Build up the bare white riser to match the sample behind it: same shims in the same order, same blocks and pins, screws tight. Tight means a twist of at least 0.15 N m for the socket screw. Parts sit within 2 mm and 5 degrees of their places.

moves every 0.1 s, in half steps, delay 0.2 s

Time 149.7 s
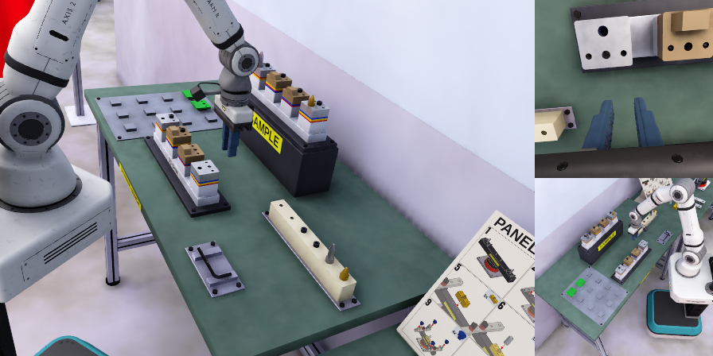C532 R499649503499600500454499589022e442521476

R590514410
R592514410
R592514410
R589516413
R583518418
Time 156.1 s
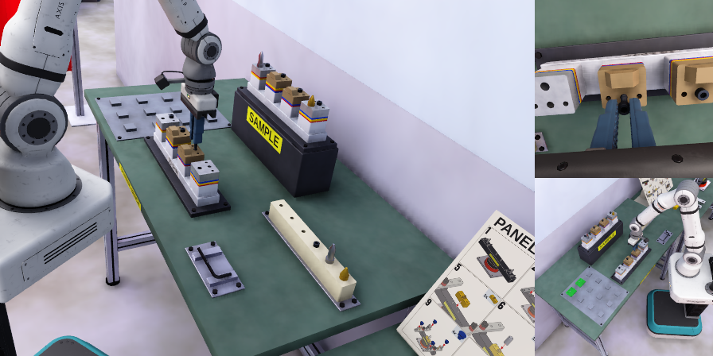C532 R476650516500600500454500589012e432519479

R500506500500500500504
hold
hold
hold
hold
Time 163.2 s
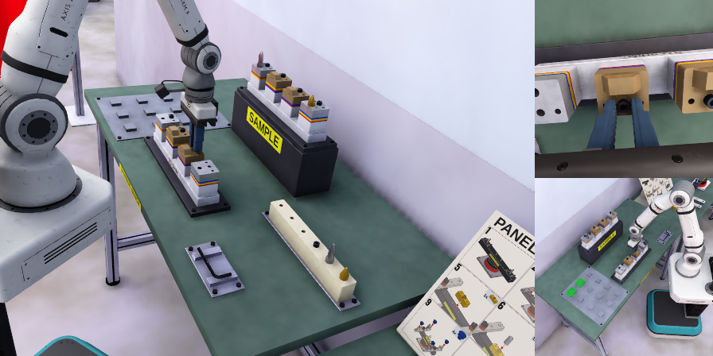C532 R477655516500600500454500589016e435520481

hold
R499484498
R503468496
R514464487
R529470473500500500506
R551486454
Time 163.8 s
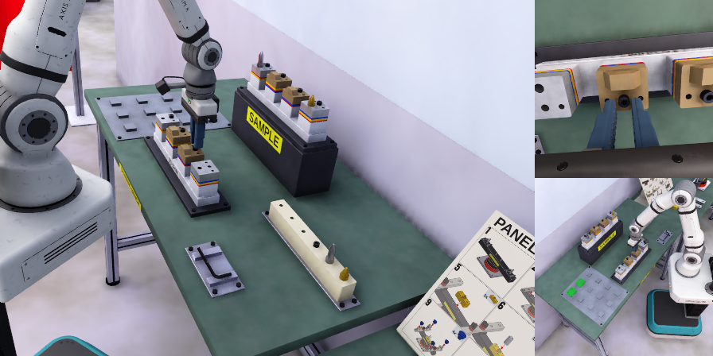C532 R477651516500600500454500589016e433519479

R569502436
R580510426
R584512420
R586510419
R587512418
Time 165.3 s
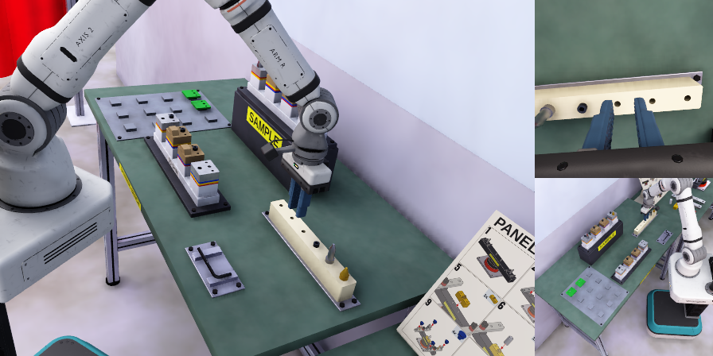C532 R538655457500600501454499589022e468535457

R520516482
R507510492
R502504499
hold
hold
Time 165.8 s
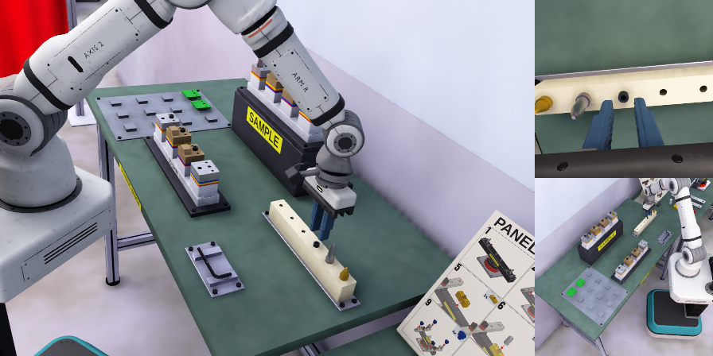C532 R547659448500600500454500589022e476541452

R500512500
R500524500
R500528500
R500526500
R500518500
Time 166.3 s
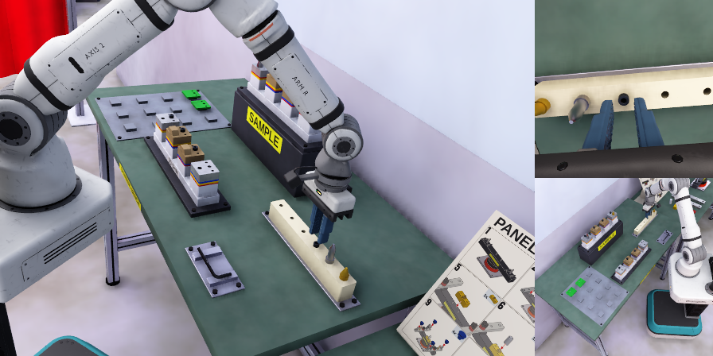C532 R548662448500600500454500589022e477543452

R500510500500500500478
R500504500
hold
R500500500
R500498500
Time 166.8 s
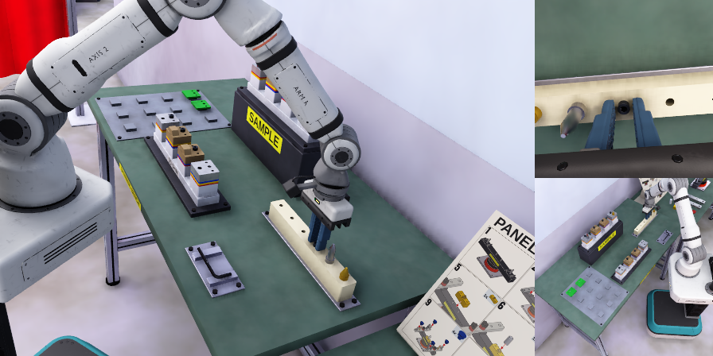C532 R548666448500600500454500589014e479545452

R500484500
R500462500
R498436501
R495418504
R483428515
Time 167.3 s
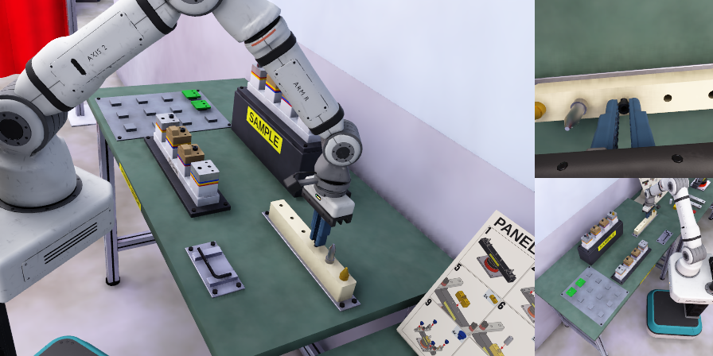C532 R548662448500600500454500589011e477543452

R464448526
R439468545
R418480561
R407486571
R405486574
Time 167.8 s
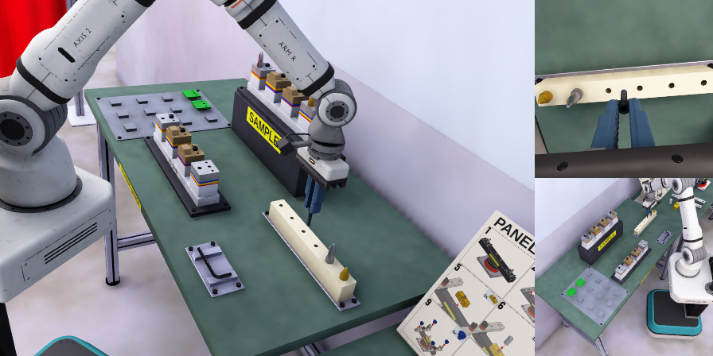C532 R540646454500600500454500589011e465532455

R405486574
R402486573
R402486573
R404486573
R407488571
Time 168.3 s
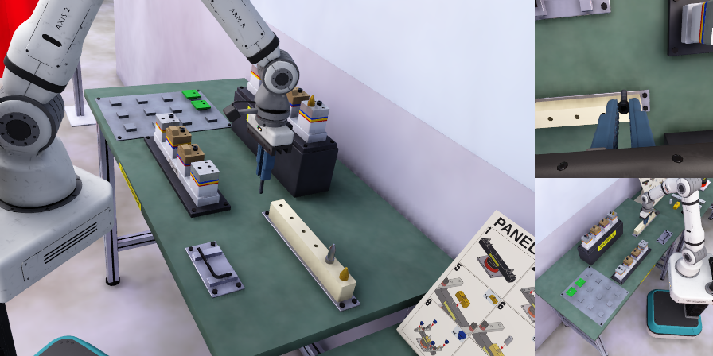C532 R514643475501600500454501589011e446521463

R413490568
R430498553
R451506537
R475510521
R491510509
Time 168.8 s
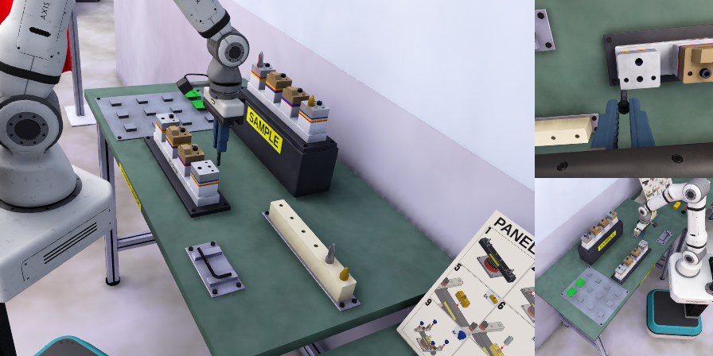C532 R490640493501600500454501589011e430516467

hold
R500502500
hold
hold
R500508500
R498516501
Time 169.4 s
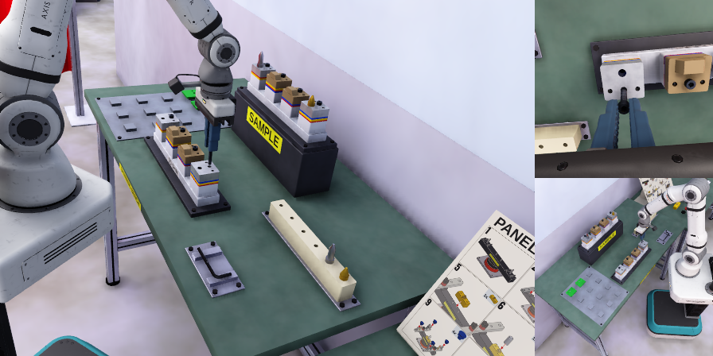C532 R487642496500600500454500589011e430516468

R500524500
R500528500
R500530500
R500530500
R500524500
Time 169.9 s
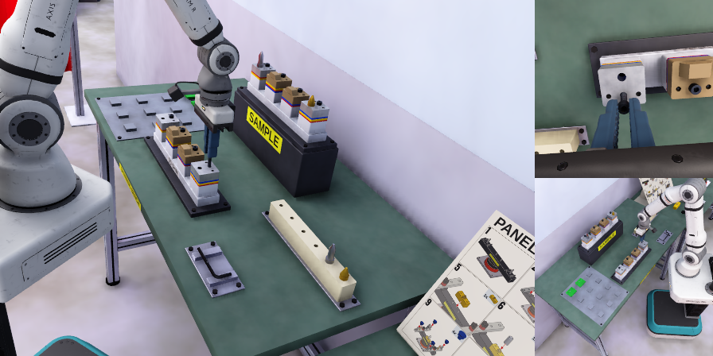C532 R487647496500600500454500589011e433517470

R499514498500500500510
R499504498500500500505
hold
hold
hold
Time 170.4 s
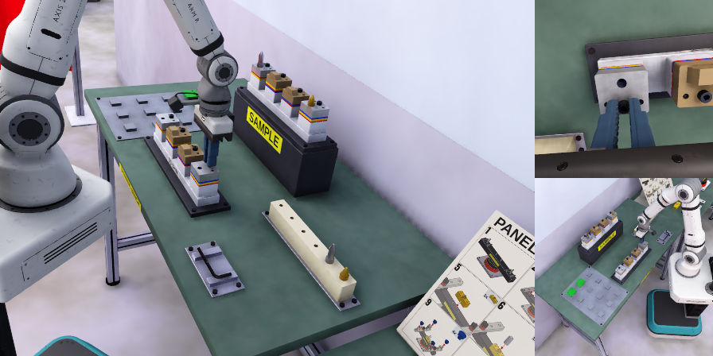C532 R487652496500600500454500589012e437519472

hold
R493506490
R491510482
R511508495
R526506508
R524502517
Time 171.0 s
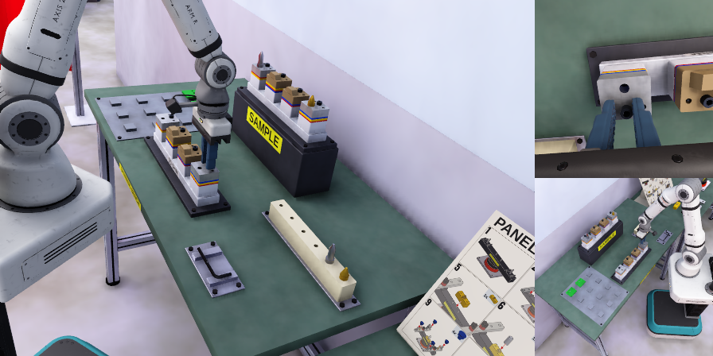C532 R486653494500600500454500589018e437519471

R502502519
R477500507
R464498489
R475498481
R498498481
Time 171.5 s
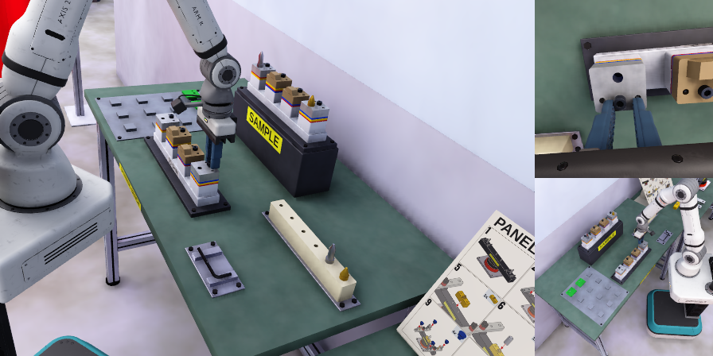C532 R488654497500600500454500589019e439520473

R522500496
R535500512
R527500520
R503500521
R476500505
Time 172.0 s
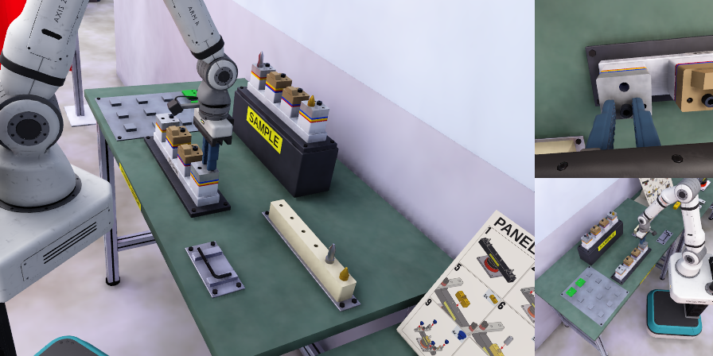C532 R488654496499600500454499589018e440520472

R464500489
R473498480
R498498481
R522500496
R535500512
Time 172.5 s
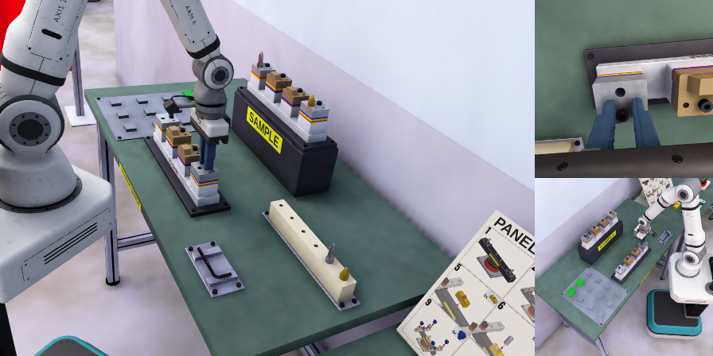C532 R485654495500600500454500589016e437519472

R527500520
R502500519
R476500505
R464500489
R473500482
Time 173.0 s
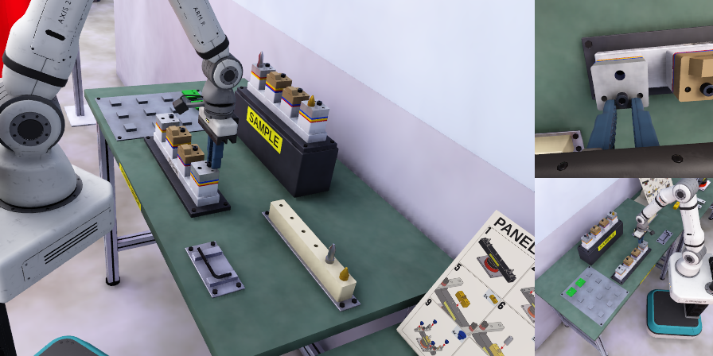C532 R489654498500600500454500589018e440520473

R498498481
R522498494
R535500512
R526500521
R502500519
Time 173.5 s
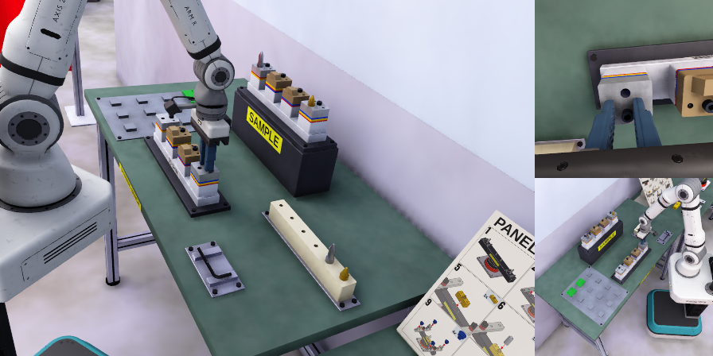C532 R486654494499600500454500589019e438519472

R476498505
R464498489
R475498481
R498498481
R522500496
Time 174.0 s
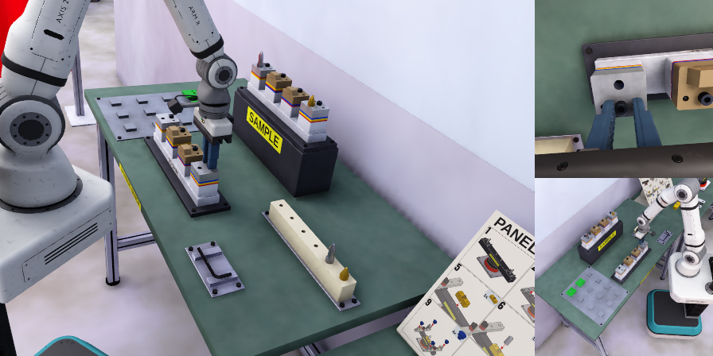C532 R486654496500600500454500589018e438519472

R535500512
R525500519
R502500519
R476500505
R464500489
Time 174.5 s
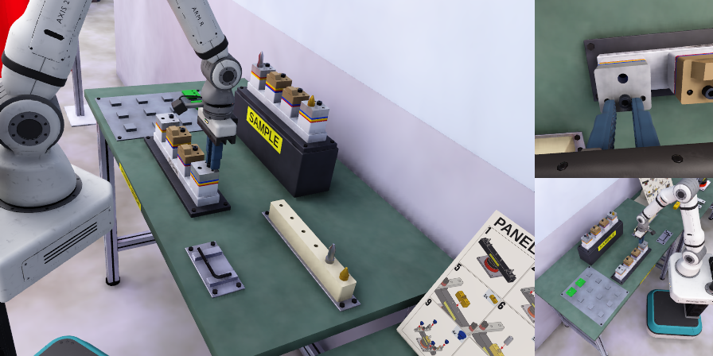C532 R489654497499600500454499589016e440520473

R473500480
R498498481
R524498495
R536500511
R527500520
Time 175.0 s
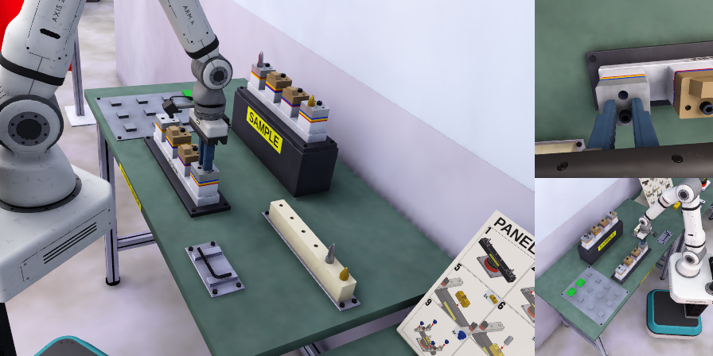C532 R485654494500600500454500589018e437519471

R506500522
R477500507
R462500489
R464500490
R477498498
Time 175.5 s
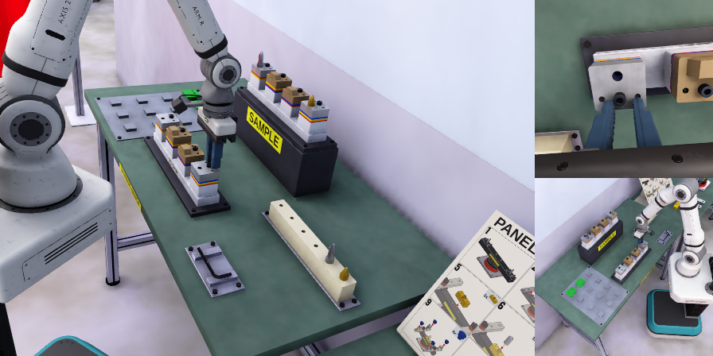C532 R488654497501600500454500589019e439520473

hold
hold
R497500493
R506500484
R522500496
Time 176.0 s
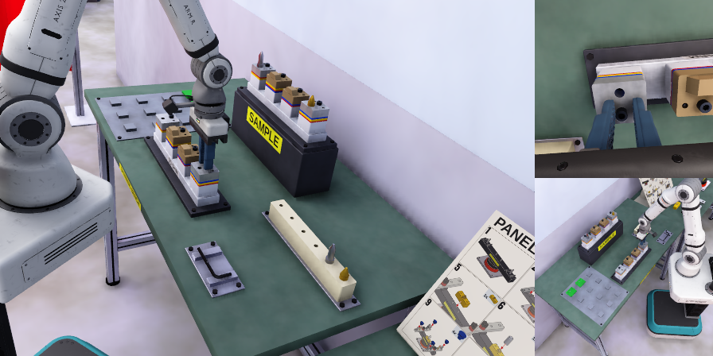C532 R485654496501600500454501589018e437519472

R535500512
R530500521
R509500523
R478500506
R464500490
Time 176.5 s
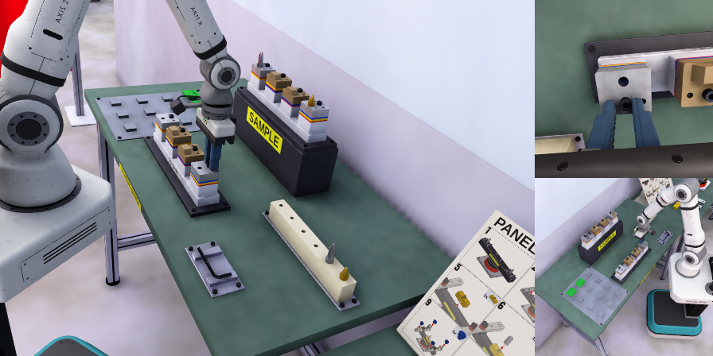C532 R489654496500600500454500589016e440520473

R478498491
R503496496
R510498502
R507500501
hold
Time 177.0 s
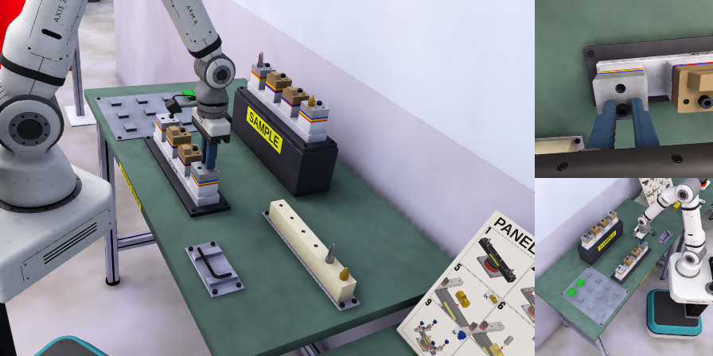C532 R486654496500600500454500589016e438519472

hold
hold
R499484498
R501470493500496500500
R502468481500486500500
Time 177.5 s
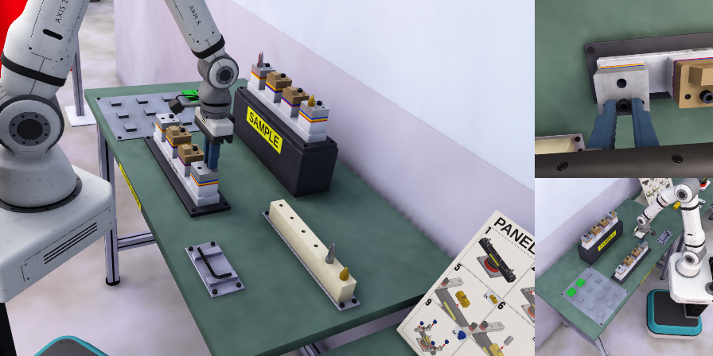C532 R487654496500600500454500589016e439519472

R504478467500476500500
R507494446500462500500
R509510427500448500500
R511518417500442500500
R510522413500438500500
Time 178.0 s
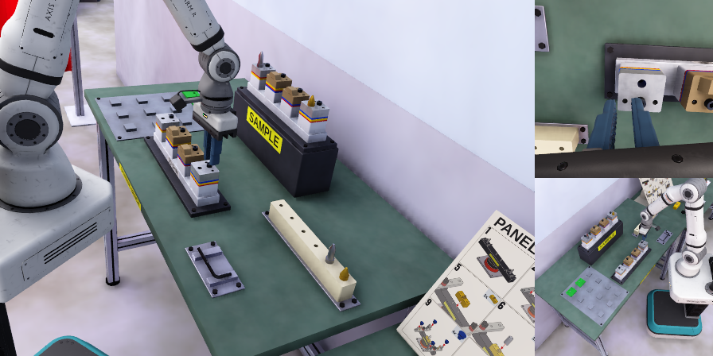C532 R488648488500600500438500579016e434517467

R511526411500436500500
R510528409497436499500
R511530408497436499500
R511530411500436500500
R511530411500436500500
